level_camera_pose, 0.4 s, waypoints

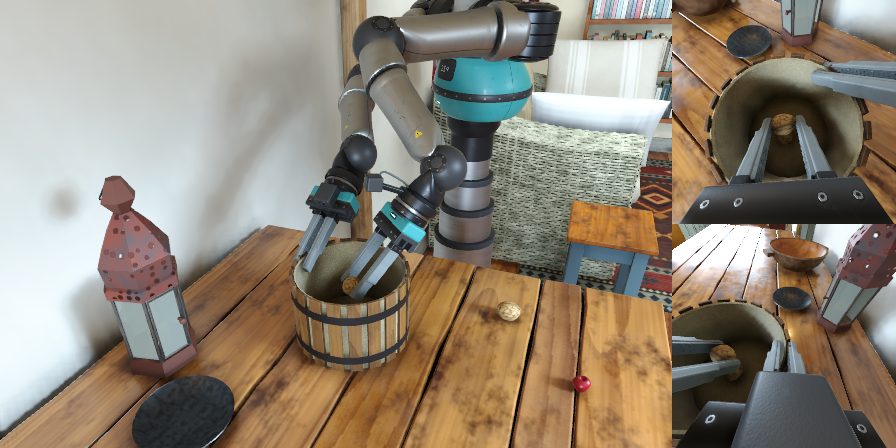R -78 429 662, -44 54 -71, -85 0 52, 10. L 4 450 622, -62 75 -21, -32 0 95, 34. Camera 543, -3 48 88, 100 6 0
R481607416456554429415500552010 L501612406438575479468500595034

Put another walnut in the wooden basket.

R481608416456554428415500552007 L501613406438575479468500595057
